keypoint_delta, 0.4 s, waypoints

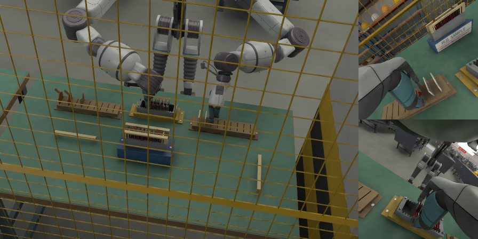R -55 1334 1425, -1 100 2, 15 -2 99, 31, tips 21 22 153, 22 93 155, 9 55 80. L 232 1343 1351, 0 100 1, 14 -1 99, 29, tips 22 -24 153, 22 -91 155, 9 -55 80. Base. Camera 1420, 4 71 70, 100 -6 0

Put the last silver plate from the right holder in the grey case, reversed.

R484474502489501490512501508t500492500i500509500m500499507 L500451500497500486502500515t501493499i501506499m500500499 B500500500
